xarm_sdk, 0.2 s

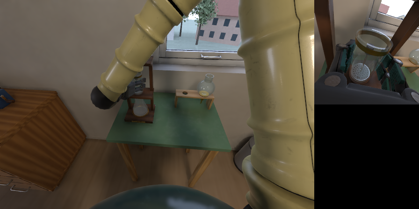R 674 -3 1032, 82 -49 -29, -51 -86 0, 57. Camera 133 -14 1360, 73 -12 -67, -17 -99 0
arm.set_servo_cartesian([673.6, -2.7, 1031.7, -179.8, -72.9, -30.8])
arm.set_gripper_position(434)

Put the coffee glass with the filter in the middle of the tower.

arm.set_servo_cartesian([673.0, -2.7, 1031.6, -179.6, -72.8, -31.0])
arm.set_gripper_position(592)
